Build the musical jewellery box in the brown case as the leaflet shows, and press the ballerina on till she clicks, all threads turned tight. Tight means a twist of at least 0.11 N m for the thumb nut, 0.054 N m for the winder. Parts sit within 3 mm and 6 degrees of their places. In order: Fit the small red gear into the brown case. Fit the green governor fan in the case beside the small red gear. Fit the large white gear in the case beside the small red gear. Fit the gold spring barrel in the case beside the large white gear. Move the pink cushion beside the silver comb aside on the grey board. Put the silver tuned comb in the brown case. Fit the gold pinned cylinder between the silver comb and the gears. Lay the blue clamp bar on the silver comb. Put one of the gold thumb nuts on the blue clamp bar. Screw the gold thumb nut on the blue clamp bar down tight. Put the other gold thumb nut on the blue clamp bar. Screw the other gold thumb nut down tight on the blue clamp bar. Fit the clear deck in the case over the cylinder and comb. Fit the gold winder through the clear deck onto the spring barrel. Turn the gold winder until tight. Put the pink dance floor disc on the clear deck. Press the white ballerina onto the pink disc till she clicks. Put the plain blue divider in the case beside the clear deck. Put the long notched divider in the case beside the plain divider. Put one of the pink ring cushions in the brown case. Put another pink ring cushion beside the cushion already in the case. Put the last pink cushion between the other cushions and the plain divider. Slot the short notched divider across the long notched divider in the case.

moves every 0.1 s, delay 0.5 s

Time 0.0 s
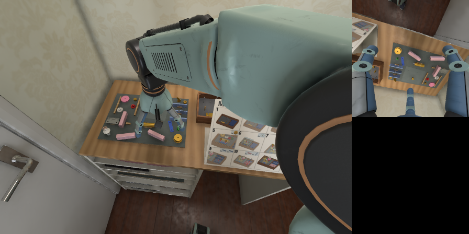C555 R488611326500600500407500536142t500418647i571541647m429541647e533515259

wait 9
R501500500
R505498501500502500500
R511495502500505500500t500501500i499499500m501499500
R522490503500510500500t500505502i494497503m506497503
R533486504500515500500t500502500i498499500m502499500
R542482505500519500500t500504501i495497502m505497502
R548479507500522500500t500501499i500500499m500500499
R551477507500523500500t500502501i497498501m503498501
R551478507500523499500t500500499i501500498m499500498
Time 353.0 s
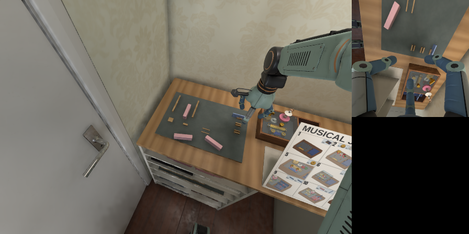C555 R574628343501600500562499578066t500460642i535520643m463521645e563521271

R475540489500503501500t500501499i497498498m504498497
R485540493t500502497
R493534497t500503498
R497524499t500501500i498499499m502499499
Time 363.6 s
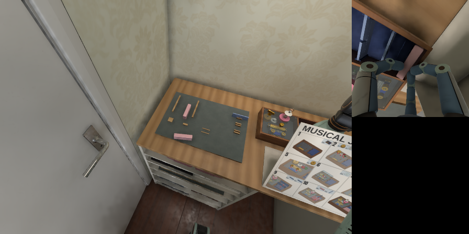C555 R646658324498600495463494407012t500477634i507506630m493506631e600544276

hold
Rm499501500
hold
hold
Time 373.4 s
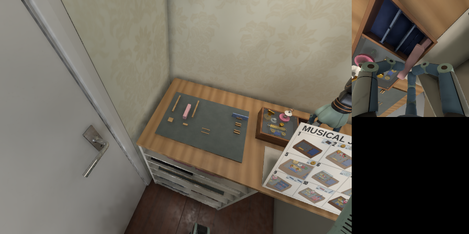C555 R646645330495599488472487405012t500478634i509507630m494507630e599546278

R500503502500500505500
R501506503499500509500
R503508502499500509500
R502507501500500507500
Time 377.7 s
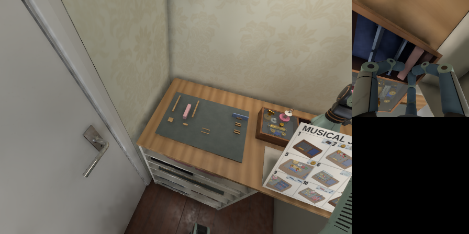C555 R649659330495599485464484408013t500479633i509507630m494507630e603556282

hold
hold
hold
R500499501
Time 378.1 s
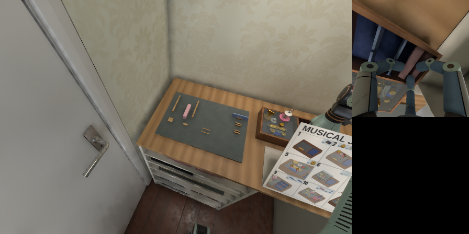C555 R649659330495599485464484408030t500477633i520511632m480512632e603556282

R501498500501500500500t500503501i497498500m503498500
R503496497508500497500t500502499i497498498m503498498
R505494495514500495500t500505498i494497497m506496497
R503495495511501496500t500504500i496498500m504497500
hold
R500500500501500500500t500503501i498498501m503499501
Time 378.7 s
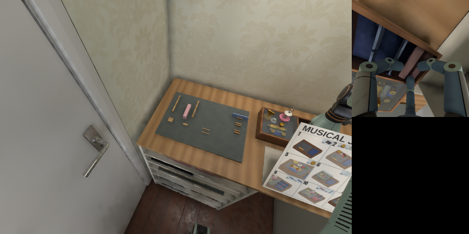C555 R649659330495599485464484408032t500476632i521512633m479512633e603556282

R500500501t500503501i497498501m504498501
Rt500504500i496498500m504498500
Rt500504500i496498500m504498500
Rt500505500i496498500m505497500
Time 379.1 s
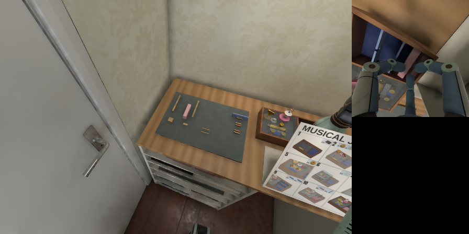C555 R651657329500600499462500407021t500481632i516509631m484509632e601547277

Rt500505500i496498500
Rt500505500i496498500m504497500
Rt500505500i496497500m505497500
Rt500505500i496497500
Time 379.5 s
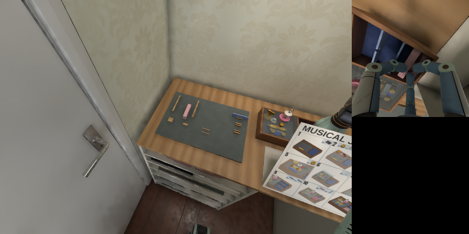C555 R651657329500600500463500407013t500485633i512507633m488507633e601546276

Rt500501499i499499499m501499499
Rt500503497i496498497m505497496
Rt500504497
Rt500504498
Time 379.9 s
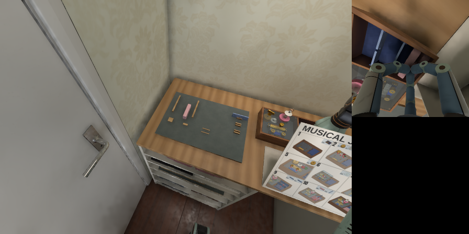C555 R651657329500600500463500407002t500491633i508505633m493504633e601546276

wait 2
R500502500
R500504500
R500505500
R500504500
R500504500t500503498m504498497
R500503500
R500500500
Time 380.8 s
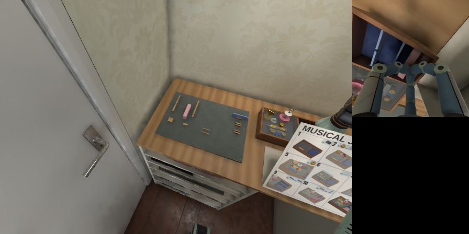C555 R651658329500600500463500407000t500493633i507504633m494504633e601547277

hold
Rt500502498
hold
hold
hold
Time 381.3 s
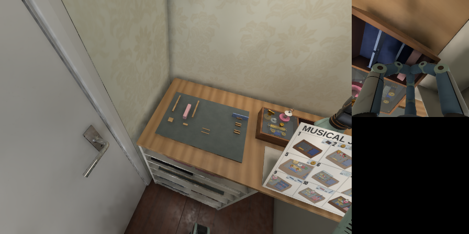C555 R651659329500600500463500407000t500493633i507504633m494504633e602547277

R500499500
R500497500
R500493500
R500490500
R500493500
R500497500
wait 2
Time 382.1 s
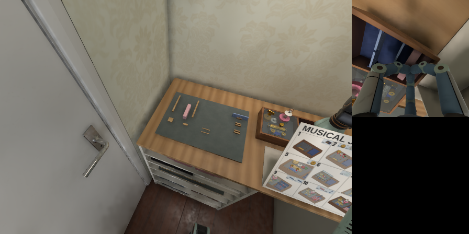C555 R651658329500600500463500407000t500492633i507504633m494504633e601547276

R500495500
R500490499t500499499i499499498m501500498
R499492497501500500500t500494500i503502500m495503499
R497498494502500499500t500491500i507504500m492505499
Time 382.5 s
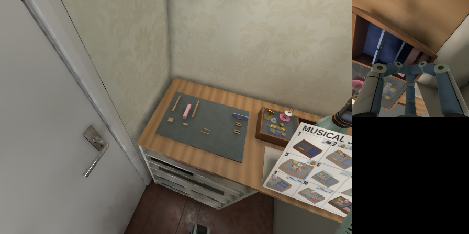C555 R651656329500600500463500407000t500492633i507504633m494504633e601546276

R497503494m492505500
R498505495501500500500t500495500i505503500
R499505497t500492500i508505500m492505500
Rm493504500
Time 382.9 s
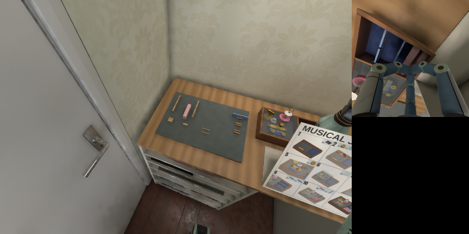C555 R650653328500600500463500407002t500490632i508504632m493504632e600544275

hold
Rm498501500
hold
hold
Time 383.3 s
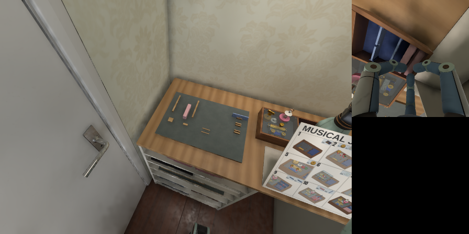C555 R649654326501600502463502407020t500481632i515509632m485509632e600542274

hold
R500503500
R500506500
R500509500
R500510500
R500509500
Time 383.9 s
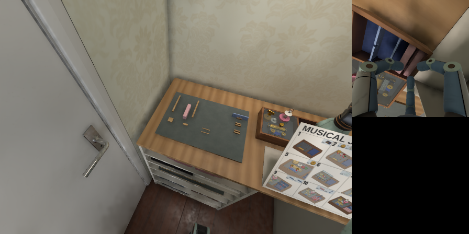C555 R649655326501600502463502407031t500476632i520512632m480512632e600542274

R500508500
Rm499499502
Rt500506500i496498501m501498503
hold
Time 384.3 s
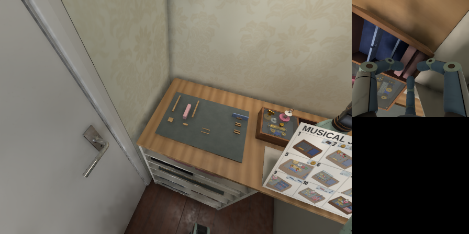C555 R649657326501600502463502407031t500476632i520512632m480512632e600543274

hold
Rt500503500i496498500m502498502
Rt500503500i495498500
Rt500503500m497501502
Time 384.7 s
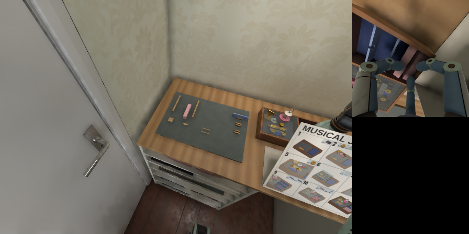C555 R650658327500600502463502407030t500476632i520511632m480512630e601544275

Rt500504500i496498500m497501503
Rt500504500i496498500m497502502
Rt500504500
Rt500504500i496497500
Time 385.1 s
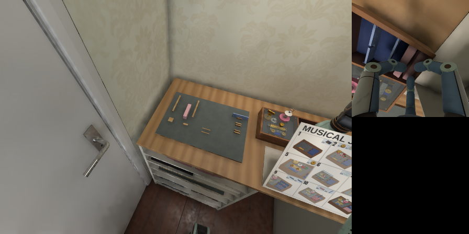C555 R649658327500600502463502407021t500483633i514508633m481511630e601544275

Rt500504500
Rt500504500i496498500
Rt500504500i496498500
Rt500501500i499500500m499501502
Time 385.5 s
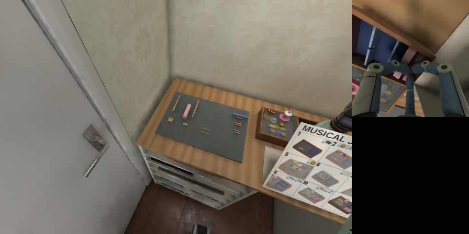C555 R650659327501600502463502407016t500487633i510506632m480510631e601544275

Rt500502498i497499498m502500501
Rm502499501
Ri497498498
Rt500502499
hold
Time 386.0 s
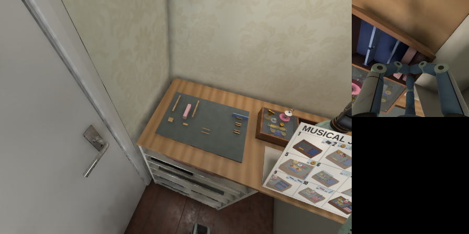C555 R650659327501600502463502407008t500493632i507504632m482509631e601544275

hold
hold
hold
hold
hold
Ri497499499
hold
hold
Rm501501500
hold
Ri498500498
hold
Rt500501499
Ri498500499
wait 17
Rt500500499
hold
Ri498501499
hold
hold
R500502499
R500500499
R499496499t500501500i498500500
R499493499
R500490500t500502499i498498499m501500500
R500489500t500501499i499499499m500500501
R500487500t500502501i499499501m502499502
R500487500
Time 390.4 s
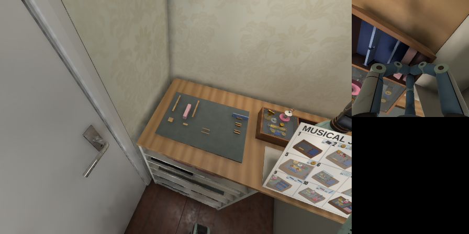C555 R650659326501600502463502407007t500492632i506504631m483509631e601544275

R500487500m503498501
R500489500t500502499m504497500
R501493500t500502499i498498499m504497500
Rm505497500
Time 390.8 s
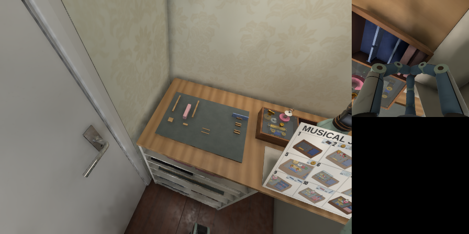C555 R649655326501600502463502407007t500492632i506505632m483510631e600542274

R500500500m505498500
Rm505498500
Rm505497500
R500497500500498500500m505497500
